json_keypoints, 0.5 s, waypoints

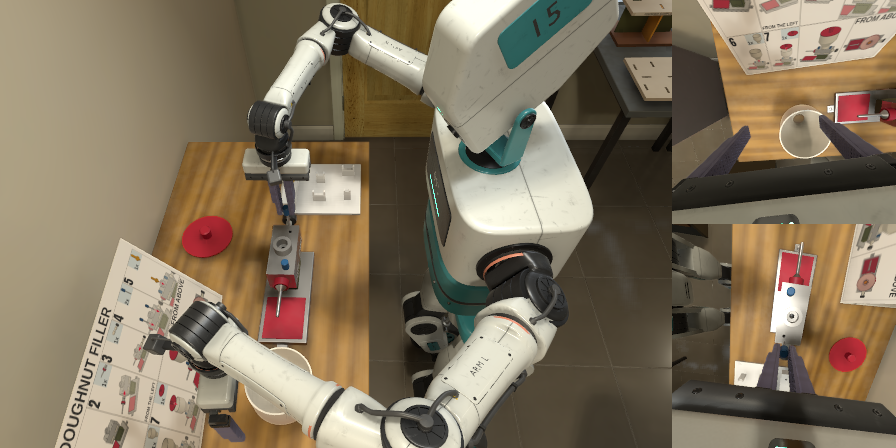R 446 -113 1031, 0 -1 -100, 100 -8 0, 15. L 510 299 1037, 0 0 -100, 0 -100 0, 128. Base. Camera 318 564 1864, 2 -60 -80, -100 3 -4
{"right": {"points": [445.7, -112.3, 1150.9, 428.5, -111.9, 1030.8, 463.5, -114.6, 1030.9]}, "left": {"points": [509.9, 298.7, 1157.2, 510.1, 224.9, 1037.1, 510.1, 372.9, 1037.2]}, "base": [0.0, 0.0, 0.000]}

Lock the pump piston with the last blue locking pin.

{"right": {"points": [445.3, -104.9, 1147.9, 435.5, -104.5, 1027.9, 455.6, -105.9, 1027.9]}, "left": {"points": [510.2, 298.6, 1157.2, 510.4, 224.6, 1037.3, 510.4, 372.6, 1037.2]}, "base": [-0.2, 0.0, 0.000]}
